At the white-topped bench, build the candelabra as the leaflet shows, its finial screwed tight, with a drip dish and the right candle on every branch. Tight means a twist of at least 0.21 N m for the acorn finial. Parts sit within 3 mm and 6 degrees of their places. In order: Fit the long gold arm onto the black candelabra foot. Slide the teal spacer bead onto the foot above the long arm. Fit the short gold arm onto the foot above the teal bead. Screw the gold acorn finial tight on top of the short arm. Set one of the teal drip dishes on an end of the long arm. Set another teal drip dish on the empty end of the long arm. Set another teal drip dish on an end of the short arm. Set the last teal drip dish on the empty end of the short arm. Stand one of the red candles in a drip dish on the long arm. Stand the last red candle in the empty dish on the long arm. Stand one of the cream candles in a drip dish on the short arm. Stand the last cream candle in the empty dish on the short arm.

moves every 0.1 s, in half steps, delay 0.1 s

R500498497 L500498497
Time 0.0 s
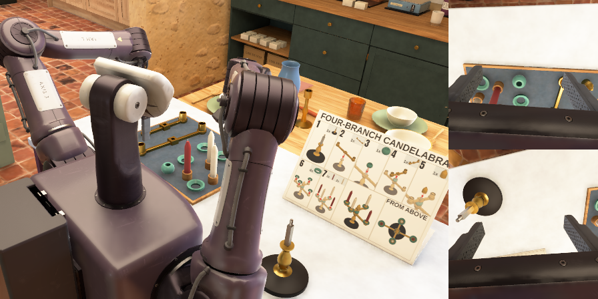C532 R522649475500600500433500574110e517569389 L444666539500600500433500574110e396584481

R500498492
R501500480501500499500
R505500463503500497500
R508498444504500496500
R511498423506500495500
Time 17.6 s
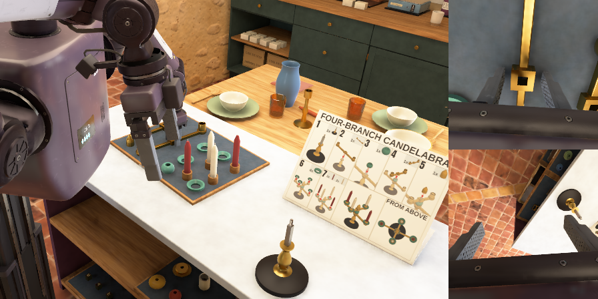C532 R483596398519598497513500599110e430524333 L466713605499600500435499576042e439583565

L497498497500500500466
hold
L497496497
L497486497
L497472497
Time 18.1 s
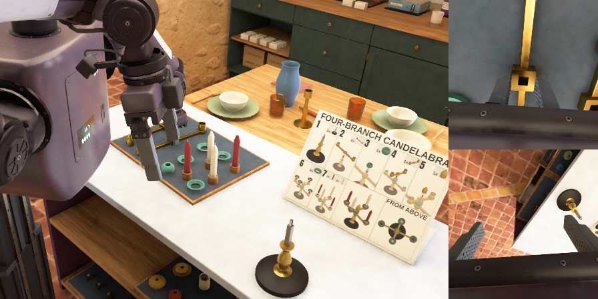C532 R483596398519598497513500599110e430524333 L466713605499600500435500576030e438583565

L502446496
L505420490500504497500
L509402483500510497500
L514394474500514500500
L523398463500520500500
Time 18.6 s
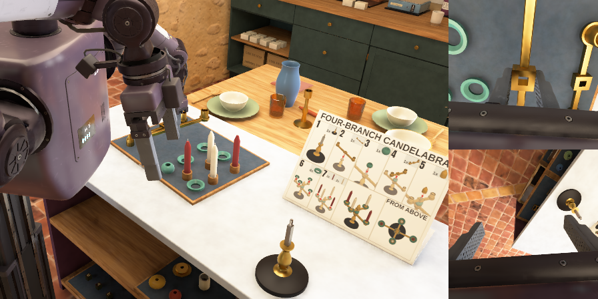C532 R483596398519598497513500599110e430524332 L468692602500600500441500581030e424574563

L529406452500524500500
L537420437500524500500
L542432424499524499500
L547450414499524499500
L550466409500524500500
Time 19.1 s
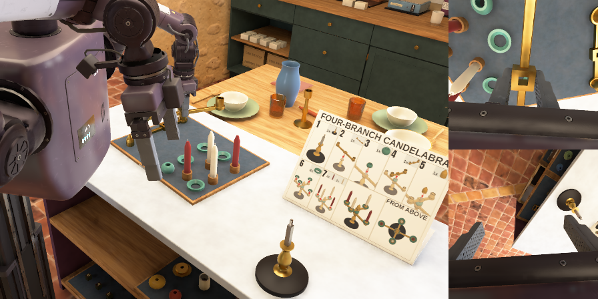C532 R483596398519598497513500599110e430524332 L479672584500600500462500592030e418566560

L550480406500526500500
L551490405499526499500e528518510
L551496405499524499500e533526513
L551498405500524500500
L550498403500526500500
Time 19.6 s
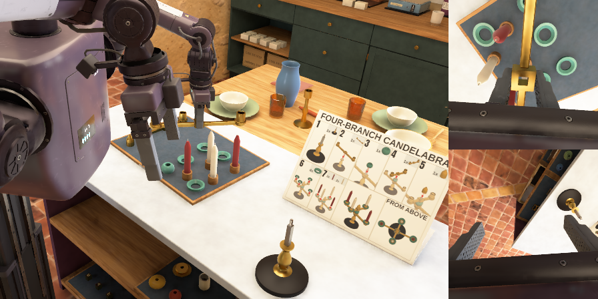C532 R483596398519598497513500599110e430523333 L493671558499600500485499599030e426571563

L551498405499526499500
L553496406499526499500
L553496406500524500500
L555494406500524497500
L555492409500526497500
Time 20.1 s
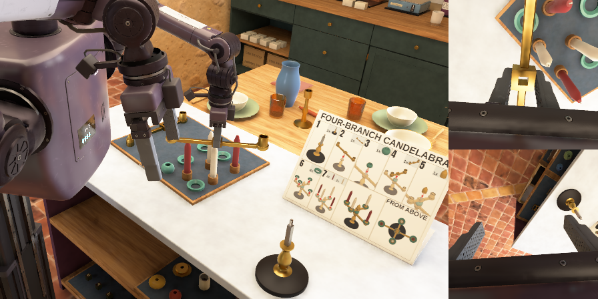C532 R483596398519598497513500599110e430524332 L509672532500600500510500600030e447581564

L551492416500524500500
L546492423500520500500
L549490423499520499500e586516470
L554488416499524499500e594498461
L561482409500526497500e599490451
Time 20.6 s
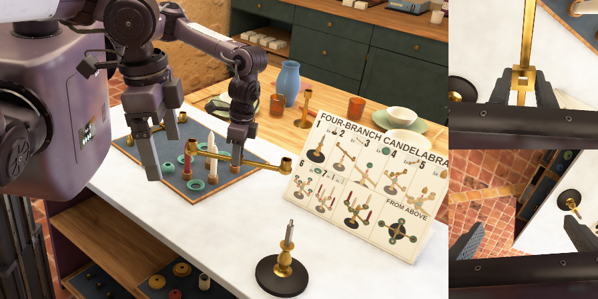C532 R483596398519598497513500599110e430524333 L524671509499600500531500595030e471589557

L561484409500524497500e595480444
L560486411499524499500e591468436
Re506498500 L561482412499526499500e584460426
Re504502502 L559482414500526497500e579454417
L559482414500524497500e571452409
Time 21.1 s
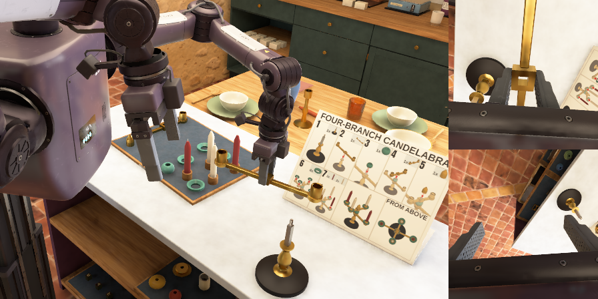C532 R484596398519598497513500599110e430523332 L540669487500600500552500585030e491582542

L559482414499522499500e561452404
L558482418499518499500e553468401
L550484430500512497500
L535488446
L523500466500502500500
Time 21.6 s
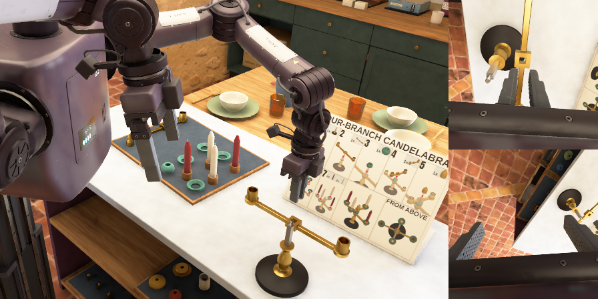C532 R483596397519598497513500599110e430524333 L556665464500600500565500576000e507572515

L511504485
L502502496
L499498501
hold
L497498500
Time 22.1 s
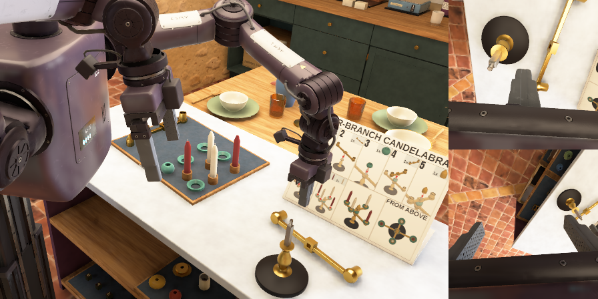C532 R483596398519598497513500599110e430524333 L558666462500600500566500575000e508573512

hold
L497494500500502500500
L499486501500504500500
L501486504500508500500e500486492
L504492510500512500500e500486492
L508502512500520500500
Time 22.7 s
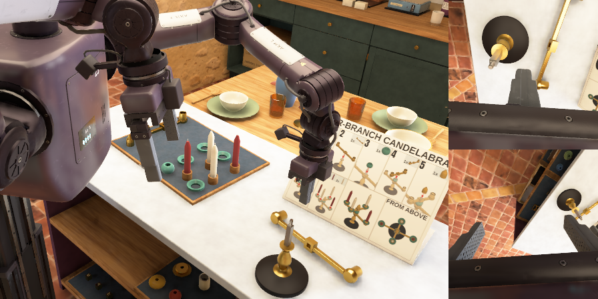C532 R483596398519598497513500599110e430524333 L559664462500600500569500572000e508571511

L511514515500530500500
L509522513500534500500
L508524512500536500500
L508524512500538500500
L508524512499536499500
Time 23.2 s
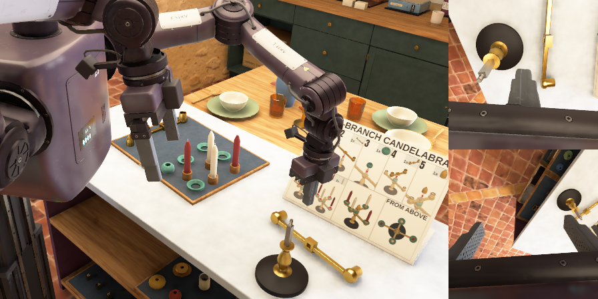C532 R483596398519598497513500599110e430524333 L562669466500600500588500548000e509572510

L508524512499536499540
L506526513501536499540
L508524512501536499540
L508524512500538500540
L508524512500538500540
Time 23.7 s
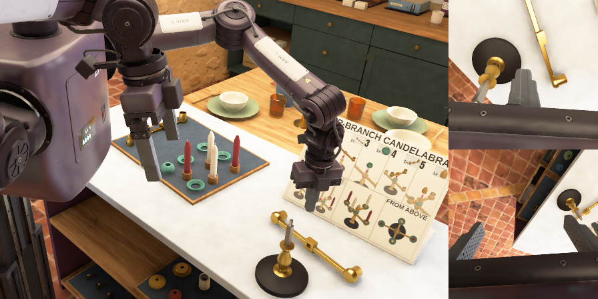C532 R483596398519598497513500599110e430524333 L565676469500600500599500514002e509575508

L508524512500536500540
L508524512499536499528e503528494
L507524510499536499500e503532497
L506524513500536500500e505526490
L508524512500536500500e506524486
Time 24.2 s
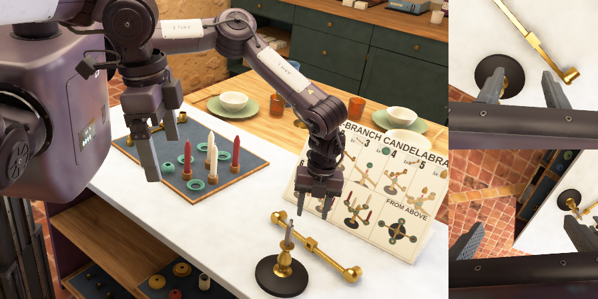C532 R483596398519598497513500599110e430524333 L568683472500600500598500478051e510580507

L507526510500536500500e502526485
L508524509499536499500e504520486
L508524512500538497500e503524489
L506526513501536499500e504526483
L507526510500536500500e502524479
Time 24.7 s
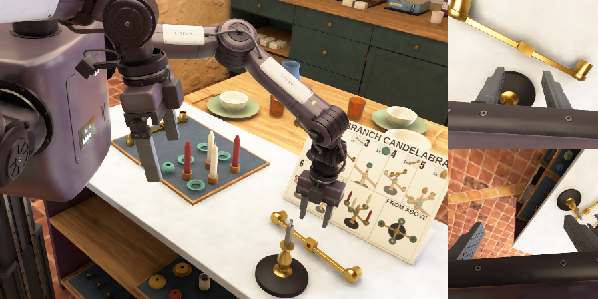C532 R483596398519598497513500599110e430524332 L571691475500600500583500445051e511586504

L507524507500536500500e501530480
L504522507500532500500
L501520507500524500500
L501514504500516497500
L497512503500508500500e499520487
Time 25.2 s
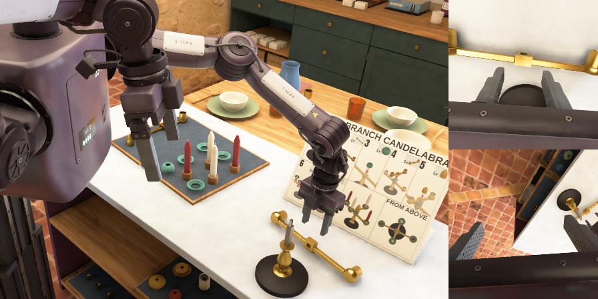C532 R483596398519598497513500599110e430524333 L573698477500600500564500423051e511591501

L497508503500502500500e501522489
hold
hold
hold
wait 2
L496496501
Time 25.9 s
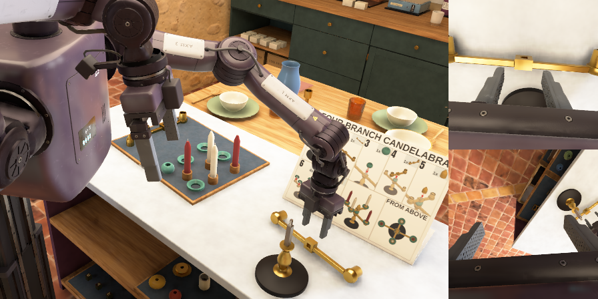C532 R483596398519598497513500599110e430524333 L573700478500600500562500422051e511593501

L494496503
hold
hold
hold
L497510497
L497522497
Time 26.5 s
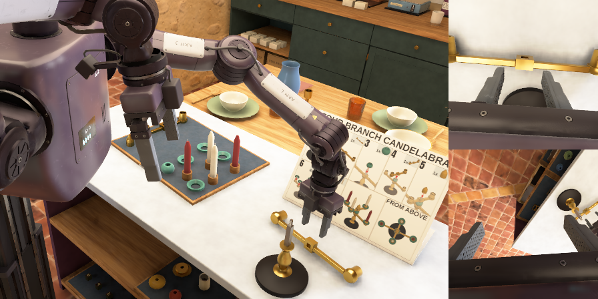C532 R483596398519598497513500599110e430524333 L573699478500600500563500422051e511593501

L497526500
L497526500
L497520500
L497512500
L497504500
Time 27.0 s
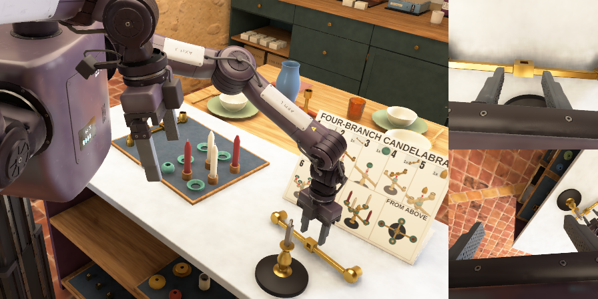C532 R483596398519598497513500599110e430524333 L573707478500600500563500422051e510598497

hold
hold
hold
L497502500
L497508500
L496510501
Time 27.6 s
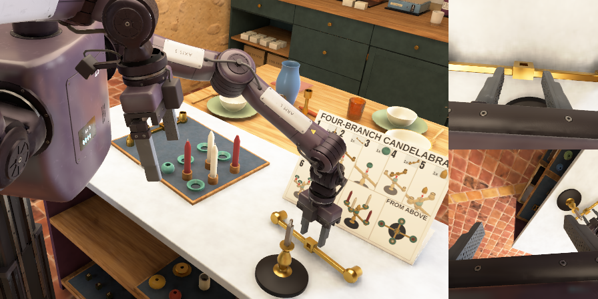C532 R483596398519598497513500599110e430524333 L573708477500600500562500422051e510600496

L496510501
L497508500
L497506500
L496504501
hold
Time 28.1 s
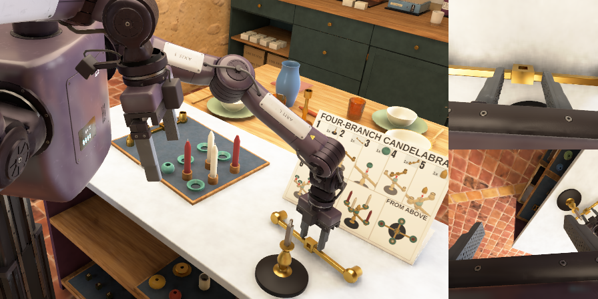C532 R483596398519598497513500599110e430524333 L573711477500600500562500422051e510602495

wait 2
L496498501500500500460
L496498501500500500460
L496496501500500500460
L496496501500500500460
L497498500500500500467
hold
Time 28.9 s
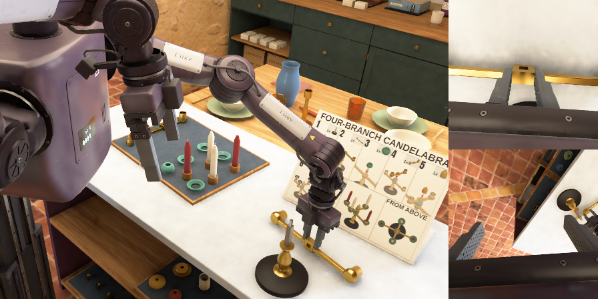C532 R483596398519598497513500599110e430524333 L573711477500600500562500422030e510602494

L496496501
L496490501
L497480500
L497466500
L496458498
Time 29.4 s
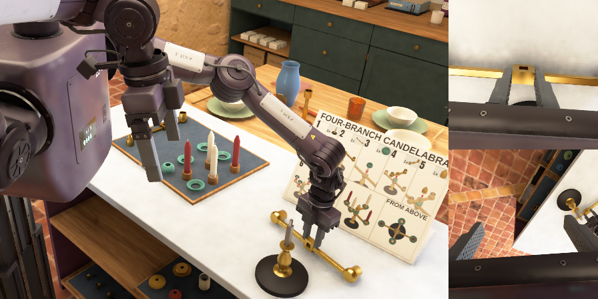C532 R484596398519598497513500599110e430524333 L573709478499600500562500422030e510599496

L494464500
hold
L497492500
hold
hold
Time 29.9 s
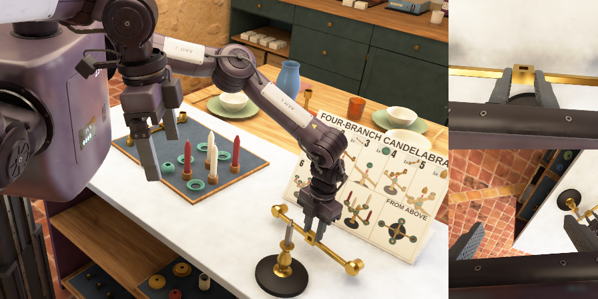C532 R483596398519598497513500599110e430524333 L573704477499600500562500422030e510597498

hold
L494482500500500497500
L496472501503498494500
L494462505508494490500
L487458509512490486500
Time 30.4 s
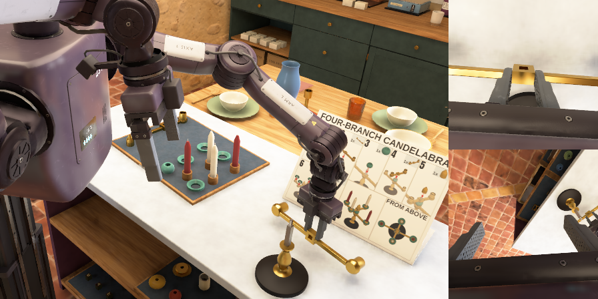C532 R483596398519598497513500599110e430524332 L573702478502600501563500422030e510595501

L475462514516486482500
L464472519519484480500
L458484525522482480500
L455496528524482478500
L453504526525484480500
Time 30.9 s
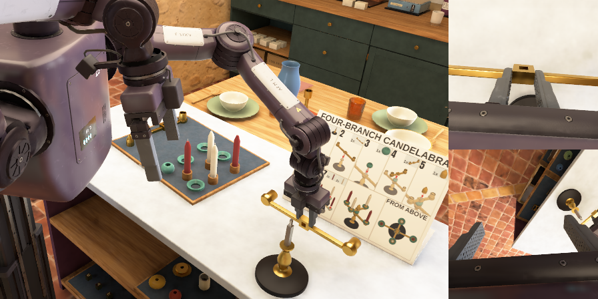C532 R483596398519598497513500599110e430524332 L565695483519596521575500434030e508587513

L455506525525484483500e505508482
L455504525526484481500e509512468
L453504526528484483500
L451504526528482486500
L452502527529482484500
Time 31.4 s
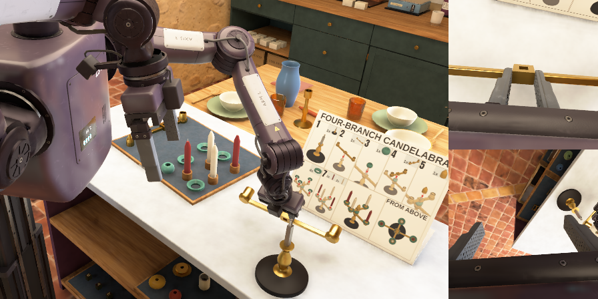C532 R483596398519598497513500599110e430524333 L553698491530583548585500447030e510592507

L452508527530484486500
L454514523529484487500e505532417
L464518519526486490500e503524402
L477520513522488491500e496528409
L486526505513494494500e492532437
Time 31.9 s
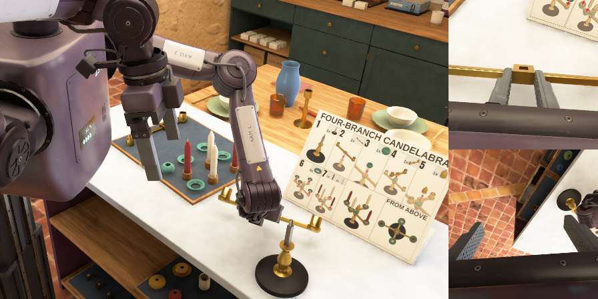C532 R483596398519598497513500599110e430524333 L542703498529564571592500462030e510600487

L493528501
L497522503503500500500
L497516503
L497508500
L497506500501500499518
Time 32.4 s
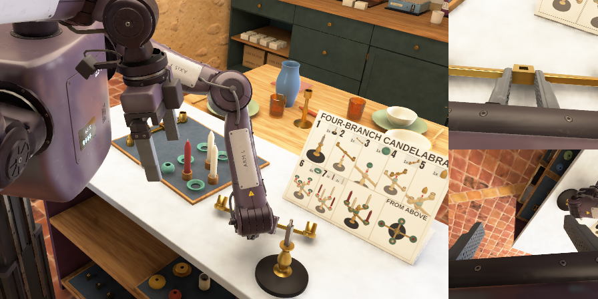C532 R483596398519598497513500599110e430524333 L541711498529561574593500463030e508606482

hold
hold
hold
hold
hold
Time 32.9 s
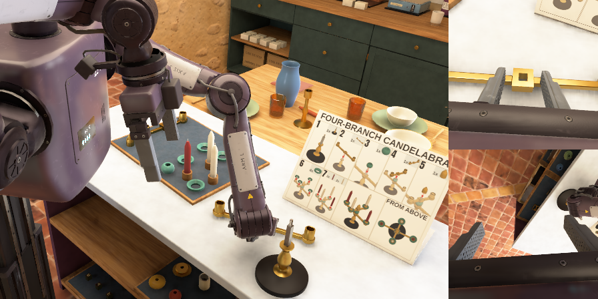C532 R483596397519598497513500599110e430524333 L541711498529560574593500463048e508607482

hold
hold
hold
L497490500
L497478500
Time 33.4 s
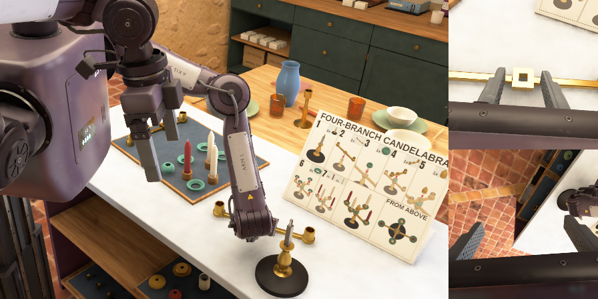C532 R483596398519598497513500599110e430524333 L541710498529560575593500463048e508607482

L499462501
L500456503e511460512
L500466503497504500500e509464510
L500482500494510503500
L501492499491518505500
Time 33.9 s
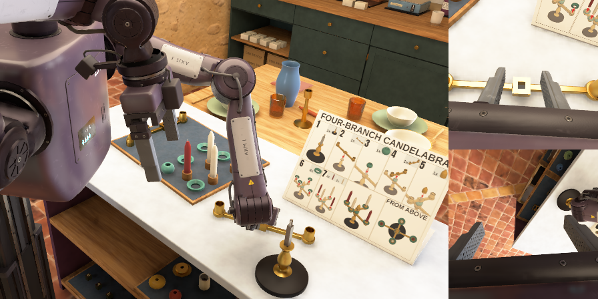C532 R483596397519598497513500599110e430524333 L541702498532562572592500460048e511597486

L501498499485526508500
L501498499484530509500
L501498499484530509500e497474568
L501500499485530511500e490486587
L501502499484530512503e481488593
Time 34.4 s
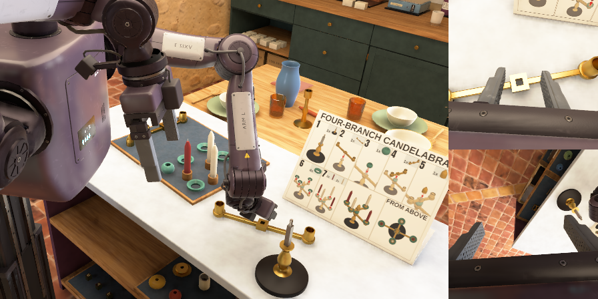C532 R483596398519598498513500599110e430524332 L542702497543574552577501436048e511589503

L501504499485532513500e474490591
L501504499487532512500e470492589
L500504497488532514500e465496583
L500504497489532515500e462498575
L499504499489532515500e461498568
